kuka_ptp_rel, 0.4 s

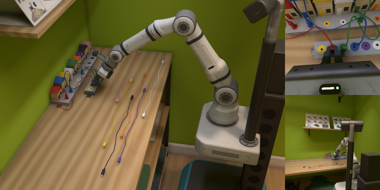R joints -3 28 98 1 17 -2, 732 40 45, 60 4 -80, 7 -100 0, 10. Torso joints 356. Base. Camera 44 1519 1080, 23 -79 -57, -96 -27 -1

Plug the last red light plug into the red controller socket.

PTP_REL {A1 0.00, A2 -1.47, A3 -0.49, A4 -0.11, A5 1.82, A6 0.12}
GRIP(0.0)
